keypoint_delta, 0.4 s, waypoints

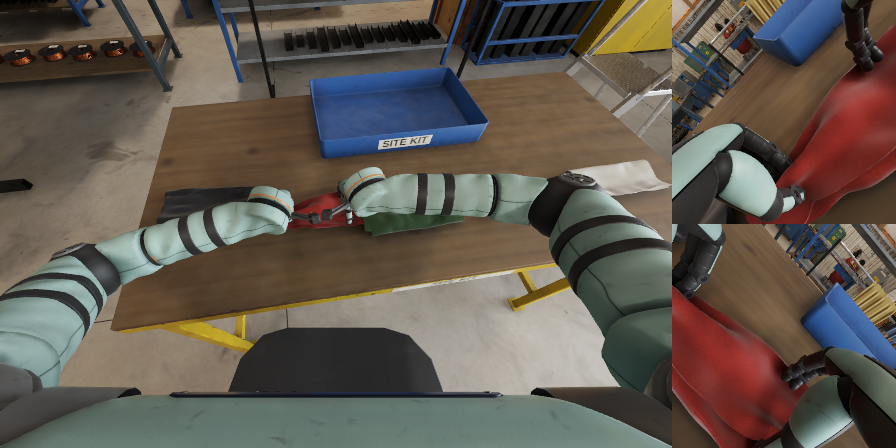R 24 539 377, -2 100 -1, -19 0 98, 72, tips 12 -3 105, 18 81 105, 3 82 105. L -118 543 353, 3 100 3, 19 2 -98, 4, tips 13 -30 103, 18 -46 105, 3 -46 104. Base. Head 0 55. Camera 558, 0 86 52, 100 0 0

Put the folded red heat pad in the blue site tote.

R500497500499500505501500496t500500500i500500501m500500500 L500505500499499504500500495t501486495i499510496m501503499 B500500500
